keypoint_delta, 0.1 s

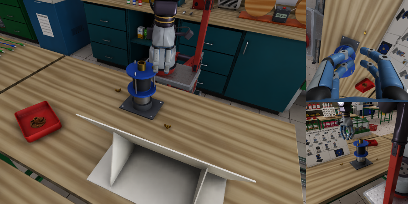R 40 355 588, 0 100 0, -5 0 -100, 14, tips 19 -15 146, 18 15 147, -18 15 146, -18 -16 147. Base. Camera 611, 2 66 75, 100 -3 0

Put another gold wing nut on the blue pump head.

R520549467502500496499500505t500501500i500501500m500501500r500500500 B500500500
